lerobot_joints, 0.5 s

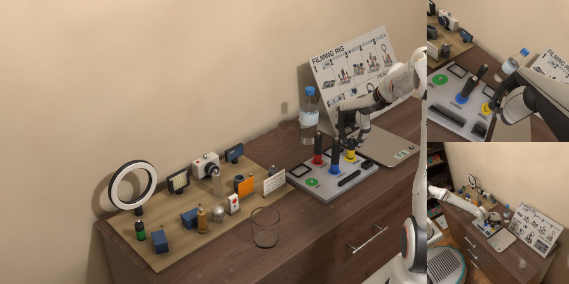R joints 46 21 103 34 44 -91, 556 -356 887, 0 0 -100, 100 1 0, 6, tips 13 47 176, 29 86 178, 10 63 98, -14 59 88, -31 57 79. Torso joints 442. Base. Camera -320 829 1862, 67 -49 -55, -62 -78 -7
{"j1.pos": 46.3, "j2.pos": 21.0, "j3.pos": 103.4, "j4.pos": 34.4, "j5.pos": 43.8, "j6.pos": -90.7, "grip.pos": 4, "thumb_x.pos": 13.4, "thumb_y.pos": 47.3, "thumb_z.pos": 176.3, "index_x.pos": 28.9, "index_y.pos": 86.2, "index_z.pos": 178.2, "middle_x.pos": 9.7, "middle_y.pos": 62.8, "middle_z.pos": 98.3, "ring_x.pos": -13.8, "ring_y.pos": 58.9, "ring_z.pos": 88.0, "little_x.pos": -31.0, "little_y.pos": 57.4, "little_z.pos": 79.2, "t1.pos": 442.1, "forward.pos": 0.0, "left.pos": 0.0, "turn_left.pos": 0.0}

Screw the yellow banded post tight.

{"j1.pos": 46.3, "j2.pos": 20.9, "j3.pos": 103.5, "j4.pos": 34.3, "j5.pos": 43.8, "j6.pos": -90.5, "grip.pos": 8, "thumb_x.pos": 22.5, "thumb_y.pos": 42.4, "thumb_z.pos": 175.8, "index_x.pos": 21.5, "index_y.pos": 90.4, "index_z.pos": 177.6, "middle_x.pos": 9.7, "middle_y.pos": 62.7, "middle_z.pos": 97.5, "ring_x.pos": -13.9, "ring_y.pos": 59.0, "ring_z.pos": 87.7, "little_x.pos": -30.4, "little_y.pos": 57.9, "little_z.pos": 78.7, "t1.pos": 442.1, "forward.pos": 0.0, "left.pos": -0.1, "turn_left.pos": 0.0}
